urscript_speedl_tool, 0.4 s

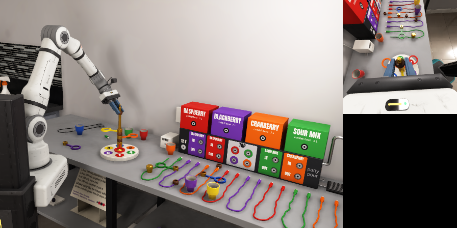R -259 411 1547, 60 75 -29, -43 0 -90, 26. Base. Camera 1518, 1 26 97, 100 -5 0

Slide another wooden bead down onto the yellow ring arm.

speedl(in_tool([-0.101, 0.002, 0.115, 0.00, 0.00, 0.00]), a=5)
rq_move(253)
set_base([0.000, 0.000, 0.000])
